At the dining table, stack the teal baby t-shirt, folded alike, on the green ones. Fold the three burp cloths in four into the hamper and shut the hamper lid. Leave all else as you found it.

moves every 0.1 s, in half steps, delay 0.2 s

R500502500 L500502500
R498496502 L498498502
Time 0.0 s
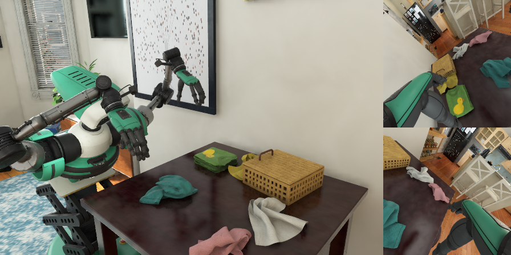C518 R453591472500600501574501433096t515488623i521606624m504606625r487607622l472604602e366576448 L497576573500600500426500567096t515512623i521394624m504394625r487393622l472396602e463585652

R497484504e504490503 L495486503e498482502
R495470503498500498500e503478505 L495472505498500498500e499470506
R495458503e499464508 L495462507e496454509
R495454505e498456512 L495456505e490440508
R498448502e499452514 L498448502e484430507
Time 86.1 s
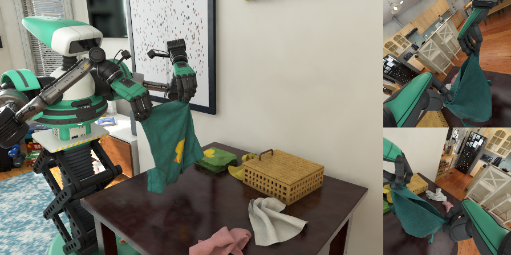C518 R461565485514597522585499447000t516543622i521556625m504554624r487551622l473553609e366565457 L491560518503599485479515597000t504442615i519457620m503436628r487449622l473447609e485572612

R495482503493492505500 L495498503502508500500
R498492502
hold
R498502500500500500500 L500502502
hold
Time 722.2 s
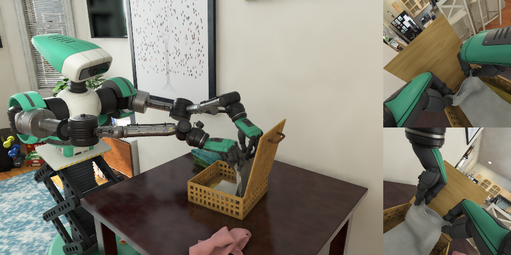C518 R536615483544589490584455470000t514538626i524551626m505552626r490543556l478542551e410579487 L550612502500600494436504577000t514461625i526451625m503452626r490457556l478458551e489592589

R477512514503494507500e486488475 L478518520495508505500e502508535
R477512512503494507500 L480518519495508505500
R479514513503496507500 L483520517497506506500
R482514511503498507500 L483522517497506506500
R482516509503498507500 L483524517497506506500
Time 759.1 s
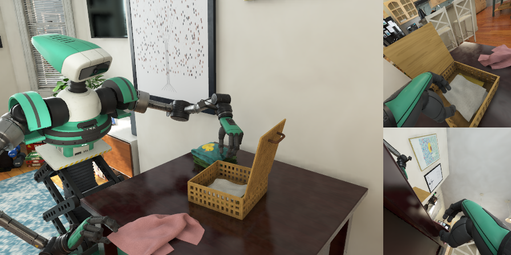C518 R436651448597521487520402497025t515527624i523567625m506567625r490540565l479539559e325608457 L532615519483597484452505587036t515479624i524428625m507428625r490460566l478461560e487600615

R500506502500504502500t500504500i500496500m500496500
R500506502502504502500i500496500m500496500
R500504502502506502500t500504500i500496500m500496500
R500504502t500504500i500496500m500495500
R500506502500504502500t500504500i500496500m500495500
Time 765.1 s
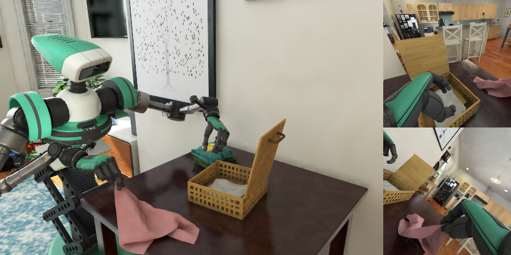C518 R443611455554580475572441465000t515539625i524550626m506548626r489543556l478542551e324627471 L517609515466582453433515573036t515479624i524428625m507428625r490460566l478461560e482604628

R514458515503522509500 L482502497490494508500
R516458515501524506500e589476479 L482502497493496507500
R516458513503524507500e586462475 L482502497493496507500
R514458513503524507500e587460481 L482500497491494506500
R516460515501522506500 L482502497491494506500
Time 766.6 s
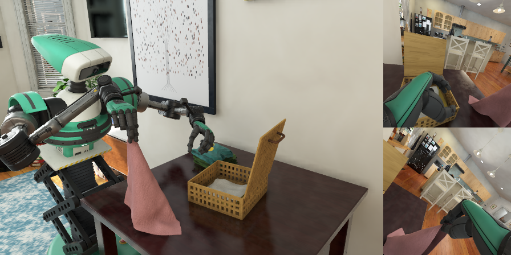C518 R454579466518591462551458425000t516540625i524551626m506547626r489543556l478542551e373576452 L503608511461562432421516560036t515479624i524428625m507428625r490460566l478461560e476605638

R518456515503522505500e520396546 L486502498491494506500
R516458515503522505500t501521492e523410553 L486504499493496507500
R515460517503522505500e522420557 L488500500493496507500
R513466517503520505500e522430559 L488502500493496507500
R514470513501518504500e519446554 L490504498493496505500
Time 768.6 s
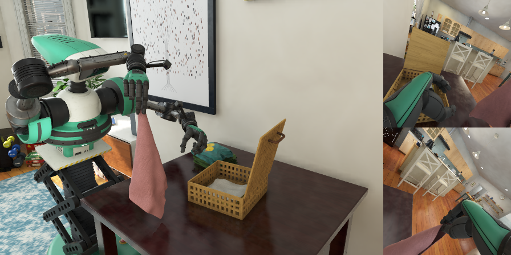C518 R461559473494593464521466408000t516540625i524551626m506546626r489543556l478542551e383533475 L497608510461547421414514550036t515479624i524428625m507428625r490460566l478461560e472608641

hold
hold
hold
hold
hold
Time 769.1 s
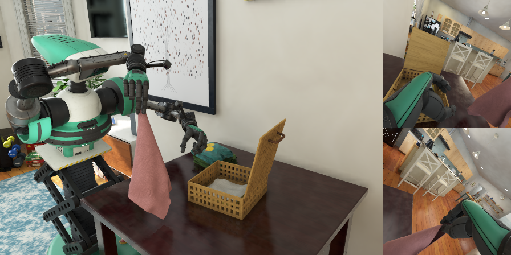C518 R461559473494593464521466408000t516540625i524551626m506546626r489543556l478542551e382533475 L497608510461547421414514550036t515479624i524428625m507428625r490460566l478461560e472608641

hold
hold
hold
hold
hold
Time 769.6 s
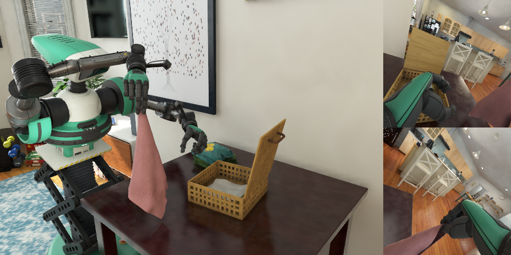C518 R461559473494593464521466408000t516540625i524551626m506546625r489543556l478542551e382533475 L497608510461547421414514550036t515479624i524428625m507428625r490460566l478461560e472608641

hold
hold
hold
hold
hold
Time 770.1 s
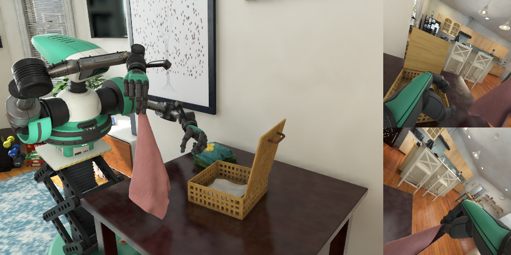C518 R461559473494593464521466408000t516540625i524551626m506546626r489543556l478542551e382533475 L497608510461547421414514550036t515479624i524428625m507428625r490460566l478461560e472608641

hold
hold
hold
hold
hold
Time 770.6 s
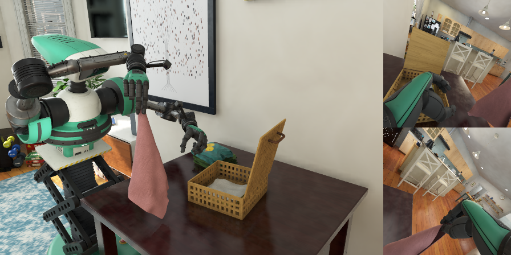C518 R461559473494593464521466408000t516540625i524551626m506546626r489543556l478542551e382533475 L497608510461547421414514550036t515479624i524428625m507428625r490460566l478461560e472608641

hold
hold
hold
hold
hold
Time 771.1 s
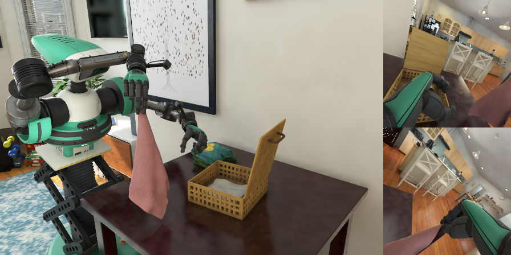C518 R461559473494593464521466408000t516540625i524551626m506546626r489543556l478542551e382533475 L497608510461547421414514550036t515479624i524428625m507428625r490460566l478461560e472608641

hold
hold
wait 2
R500502498500502498500 L496502499500500502500
R501500496e497488508 L491504496497498504500
R503500494501502496500e494484511 L487506496497498506500
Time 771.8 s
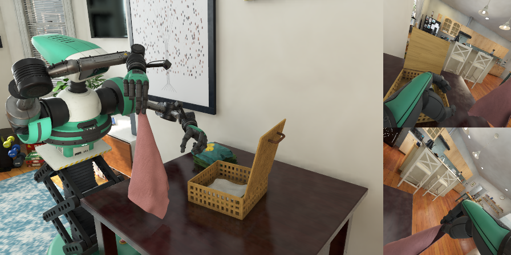C518 R461559473494593464521466408000t516540625i524551626m506546626r489543556l478542551e382533475 L497608510461547421414514550036t515479624i524428625m507428625r490460566l478461560e472608641

R505500495501502494500e494486509 L485506495497498508500e496510497
R505502493503502494500e497490508 L481506493496496509500e495516495
R505500493503504492500e495488507 L479506490496496509500
R505502493501504492500e497490508 L479508490496496511500
R505500493501504494500e497492508 L479508492496496511500
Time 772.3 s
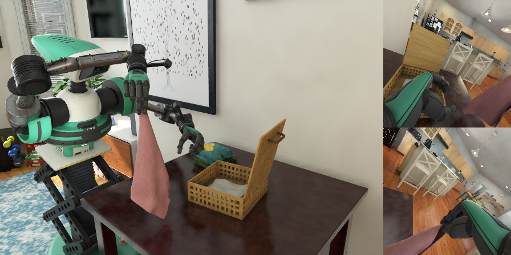C518 R463559471497594465518466407000t516540625i524551626m506546625r489543556l478542551e381530477 L493609509460542418413510548036t515479624i524428625m507428625r490460566l478461560e470611640

R506500491503504494500e497496504 L479508492496496509500
R506500491503502492500 L481508493494496509500
R506502491501502492500 L481506493494496511500
R505502493501504494500 L479506492496496511500
R505500493503504494500 L479508490496496509500
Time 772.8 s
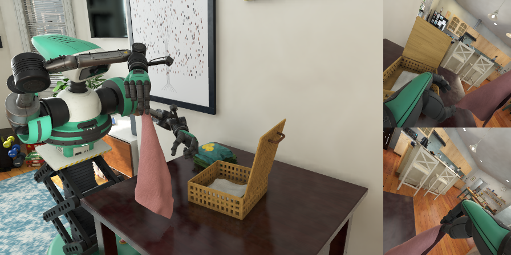C518 R464559469501595468513468406000t517540625i524551626m506546625r489543556l478542551e381529477 L488610506460536416410504544036t515479624i524428625m507428625r490460566l478461560e466619638

R505502493503504492500 L479508490496496509500
R506502491501504492500 L479508492496498509500
R506500491501504494500 L479508492496498509500
R505500493503502494500 L481508493496496511500
R505502493503502492500 L481506493494496511500
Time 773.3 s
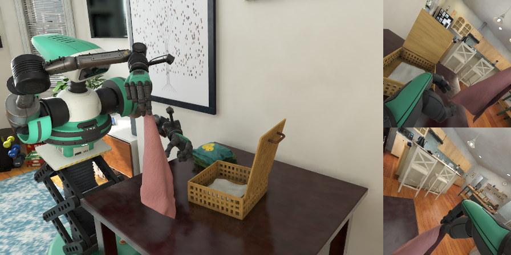C518 R467559467506595470507469405000t517540625i524551626m506546625r489543556l478542551e381530477 L482612504460527413409496541036t515479624i524428625m507428625r490460566l478461560e461627634

R506502491501504492500 L479506492494496509500
R506502491501504494500 L479508490496496509500
R505502493501502494500 L481508491496496509500
R505500495501502494500 L483506493497496508500
R503500494503502496500 L485506495497498506500
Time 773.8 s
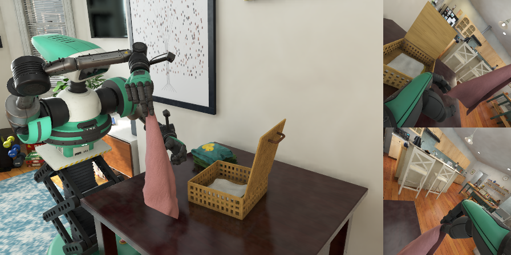C518 R468559465511595471502471404000t517540625i524551626m506546625r489543556l478542551e381531476 L477613501461519410408489538036t515479624i524428625m507428625r490460566l478461560e454634631

R503502496503502496500 L489504496497498506500
hold
hold
hold
hold
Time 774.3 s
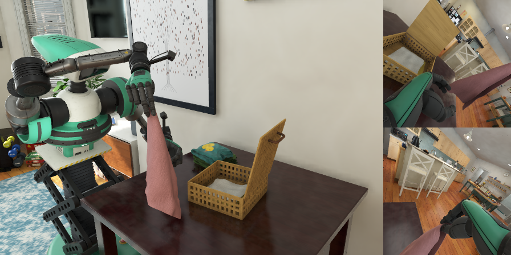C518 R470559464514595473499472404000t517540625i524551626m506546625r489543556l478542551e382532475 L474613500462515409408485536036t515479624i524428625m507428625r490460566l478461560e449638628

hold
hold
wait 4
L496504499500498500500
L490504498500494500500
L485504495500488500500
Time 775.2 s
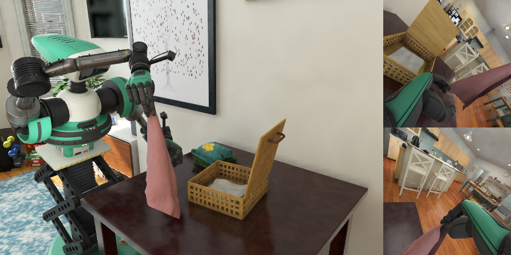C518 R470559464514595473500472404000t517540625i524551626m506546625r489543556l478542551e382532475 L474613500462515409408485536036t515479624i524428625m507428625r490460566l478461560e449638628

L485502493498484502500
L483502493498484502500
L481504491498482500500
L479504490498480500500e440524463
L479504490498480502500e440518463
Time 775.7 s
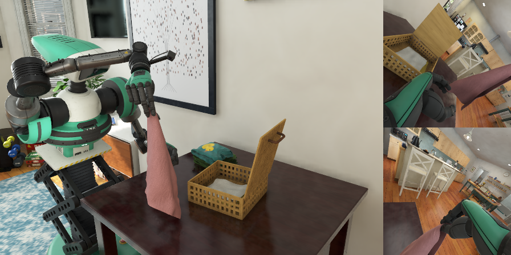C518 R470559464514595473500472404000t517540625i524551626m506546625r489543556l478542551e382532475 L470614498473514405404484525036t515479624i524428625m507428625r490460566l478461560e438644623

L482504489498482502500
L482504489498482502500e449510467
L482504489498482502500e463506471
L482504487498480500500e472504475
L482504487498480500500e476502473
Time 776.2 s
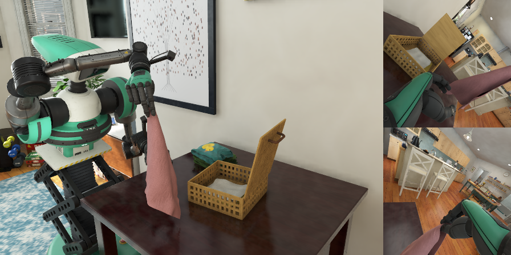C518 R470559464514595473499472404000t517540625i524551626m506546625r489543556l478542551e382532475 L465614495491512401402484507036t515479624i524428625m507428625r490460566l478461560e421649614

L482504487498482500500e480502474
L484504487498482502500e485502473
L484506487500482502500e491502472
L482504485498482500500e497502471
L482504485498482500500e501502470
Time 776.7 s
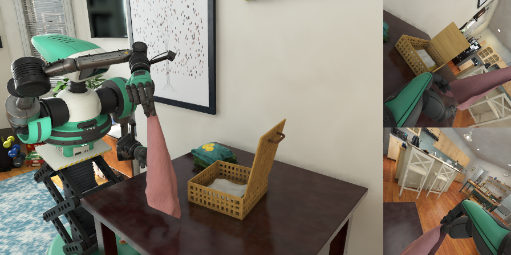C518 R470559464514595473500472404000t517540625i524551626m506546625r489543556l478542551e382532475 L461615491508510401402483490036t515479624i524428625m507428625r490460566l478461560e415650608

L484504485498482502500e504500466
L484504485498482502500e508500465
L482504485498482500500e509500463
L484506485500482500500e498498463
L489506482e502496466
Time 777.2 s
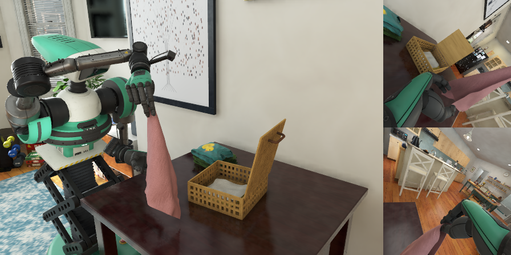C518 R470559464514595473499472404000t517540625i524551626m506546625r489543556l478542551e382532475 L458615487526508404405482473036t515479624i524428625m507428625r490460566l478461560e415650601

L494504477e513498472
L499506473500500500500e530498471
L503506470e540496469
L503506470e538494468
L499504471e524494470
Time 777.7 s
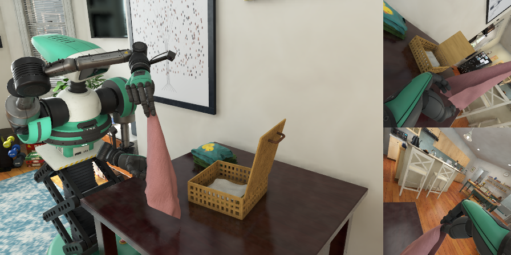C518 R470559464514595473500472404000t517540625i524551626m506546625r489543556l478542551e382532475 L456616481532508406407482467036t515479624i524428625m507428625r490460566l478461560e418650593

L494502475e515494472
L492502478e514492476
L493502482e516494480
L494502487e513494484
L497502493e508496489
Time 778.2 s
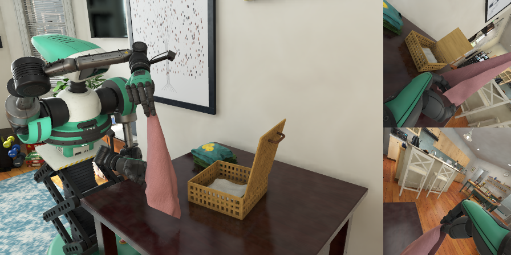C518 R470559464514595473499472404000t517540625i524551626m506546625r489543556l478542551e382532475 L455617474532508406407483467036t515479624i524428625m507428625r490460566l478461560e425648586

Le503498494
hold
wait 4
L502502500t500498500i500501500
L504502501t500497500l501500499
L504504503t501491499i500503500m499503500r500500499l501500498
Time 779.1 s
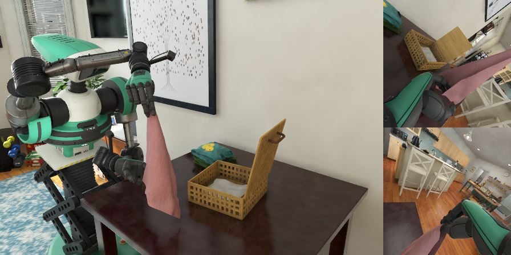C518 R470559464514595473500472404000t517540625i524551626m506546625r489543556l478542551e382532475 L455617473532508406407483467036t515479624i524428625m507428625r490460566l478461560e427647584

L504504503t500496500i500504500m500504500r500500501l501500500
L506502503t500497500i500504500m500504500r500500501l500500501
L506502501t499499501i500504501m500504501l500500501
L504504501t500498500i500504500m500504500
L504504503t500497500i500505500m500505500
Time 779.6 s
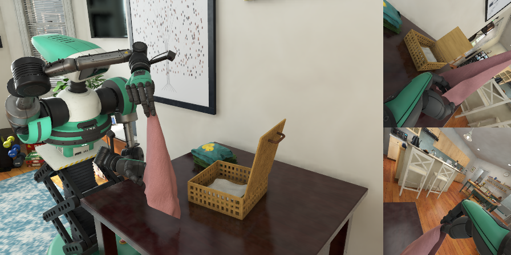C518 R470559464514595473500472404000t517540625i524551626m506546625r489543556l478542551e382532475 L456617473532508406407483467026t515473624i524432625m506431625r490460566l479461560e427647584

L506502503t500496500i500505500m500505500
Li500505500m500505500
L504502501t500497500m500504500
L504504503t500496500i500505500m500505500
L504504503t500496500i500505500m500505500
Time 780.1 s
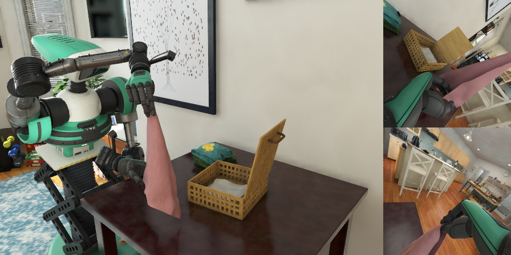C518 R470559464514595473500472404000t517540625i524551626m506546625r489543556l478542551e382532475 L458617473532508406407482467015t515469624i524439626m506438625r490460566l479461560e428648585

L504502503t500496500i500506500m500505500
Lt500496500i500506500m500505500
Lt500496500i500506499m500505500
L500502500t499496500i500507499m500505500
Lt499495500m500505500
